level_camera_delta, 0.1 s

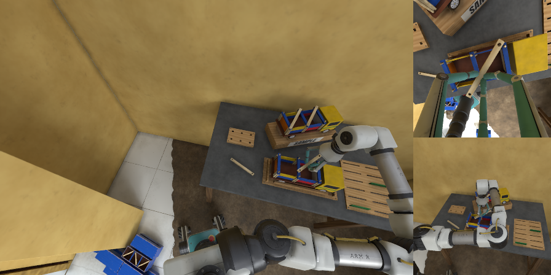R 493 811 310, -4 100 4, 52 6 -85, 8, tips 0 -15 199, 6 6 197, -4 7 197. Base. Camera 1812, -1 87 50, 100 1 0

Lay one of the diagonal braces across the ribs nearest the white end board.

R520526486500499500492t500511497i494492497m506492497 B500500500
